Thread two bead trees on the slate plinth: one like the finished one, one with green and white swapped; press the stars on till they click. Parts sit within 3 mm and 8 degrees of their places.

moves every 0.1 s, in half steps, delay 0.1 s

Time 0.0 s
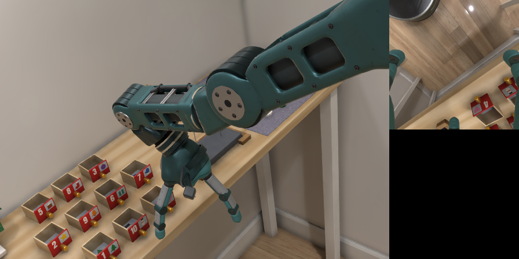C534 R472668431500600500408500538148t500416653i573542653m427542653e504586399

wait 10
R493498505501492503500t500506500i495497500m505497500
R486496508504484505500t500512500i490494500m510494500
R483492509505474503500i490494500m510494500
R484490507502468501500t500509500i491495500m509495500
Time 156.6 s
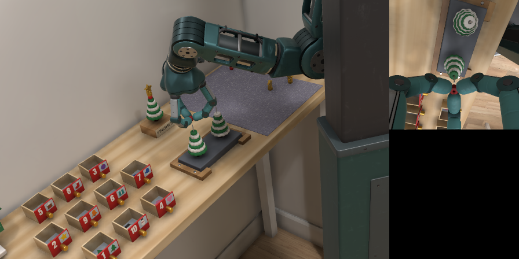C534 R472656491500600500554500416008t500487636i511506636m489506636e542621484

R502518501
R502516501
R500516500
R500520500
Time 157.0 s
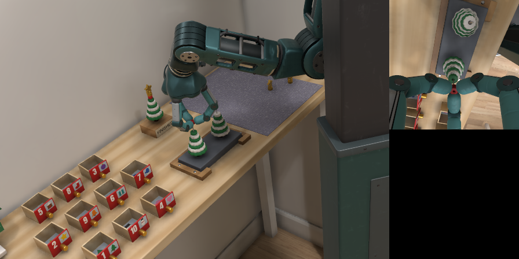C534 R472659491500600500554500416008t500488636i511506636m489506637e544621484

R500522500
R502516501
R502510501
hold
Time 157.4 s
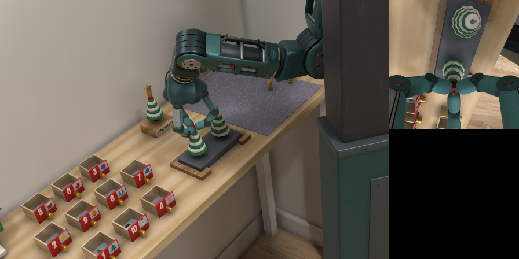C534 R472663491500600500554500416008t500488636i511506636m489506637e545621484

Ri498498498m503497497
hold
hold
Rt500501499i499499499m502499499
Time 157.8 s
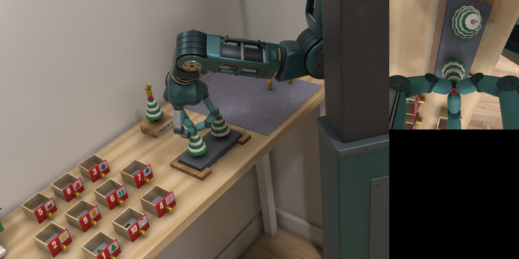C534 R472663491500600500554500416008t500488636i511506636m489506636e545621484

Rt500500501i500500501m500500501
Rt500499500i501500500m499500500
Rt500498500i502501500m498501500
Rt500498499i502501499
Rm498501500
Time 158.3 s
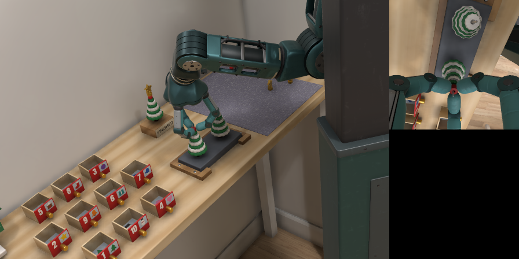C534 R472663491500600500554500416011t500486636i512507636m488507637e545621484

hold
Rt500499500
R501488503i501500501
R501466507500502500500t500499501
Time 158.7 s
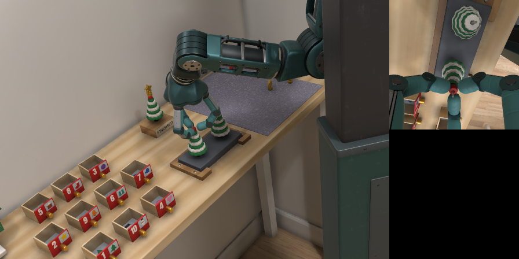C534 R472663491500600500554500416014t500485636i513508636m486508637e545621484

R506458533499506502500
R515472575500514500500
R523490605500520500500
R525502618500520500500
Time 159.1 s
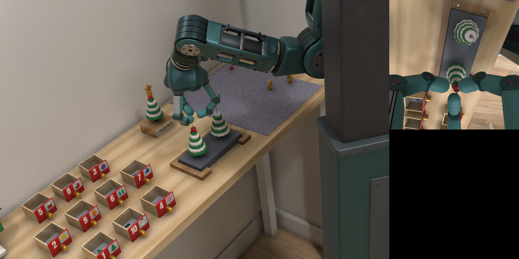C534 R474657498500600500550500413015t500484637i514508636m486508637e545621486

R525510618500520500500
R524518615503520499500
R522522614503520499500
R522526614502520501500
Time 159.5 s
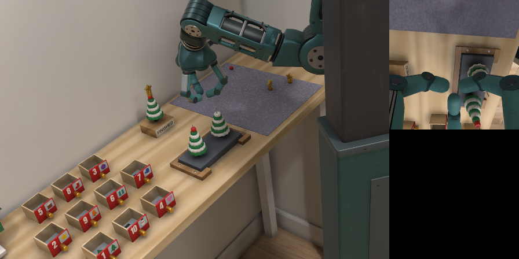C534 R480659525500600500535500406015t500484637i514508636m486508637e546621491

R522526614502522501500
R525526613503522499500
R524524615503520499500
R524524615502520501500
